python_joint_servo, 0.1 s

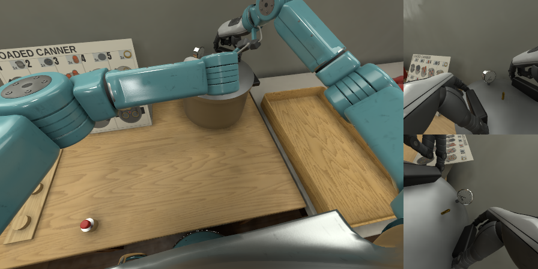R joints 76 31 -46 71 60 -66 -24, 693 -227 1003, 27 -14 -95, 69 71 9, 52, tips 16 1 126, 16 91 126, 7 45 63. L joints 90 -7 -89 82 27 -97 143, 574 -111 1002, 49 -38 -79, -69 -72 -9, 51, tips 14 -2 126, 15 -92 126, 6 -45 63. Torso joints 279. Base. Camera 150 -15 1322, 55 -12 -82, -21 -98 0
right.servo_j([1.335, 0.547, -0.810, 1.238, 1.046, -1.155, -0.426])
right.gripper.move(0.052)
right.move_thumb(0.016, 0.001, 0.126)
right.move_index(0.016, 0.091, 0.126)
right.move_middle(0.007, 0.045, 0.063)
left.servo_j([1.578, -0.125, -1.550, 1.436, 0.471, -1.702, 2.488])
left.gripper.move(0.051)
left.move_thumb(0.014, -0.002, 0.126)
left.move_index(0.015, -0.092, 0.126)
left.move_middle(0.006, -0.045, 0.063)
torso.move(0.279)
base.move(0.000, 0.000, 0.000)

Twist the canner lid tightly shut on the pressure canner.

right.servo_j([1.321, 0.556, -0.815, 1.272, 1.004, -1.156, -0.356])
right.gripper.move(0.036)
right.move_thumb(0.016, 0.030, 0.127)
right.move_index(0.017, 0.060, 0.125)
left.servo_j([1.574, -0.090, -1.555, 1.469, 0.467, -1.663, 2.467])
left.gripper.move(0.036)
left.move_thumb(0.015, -0.030, 0.126)
left.move_index(0.017, -0.060, 0.124)
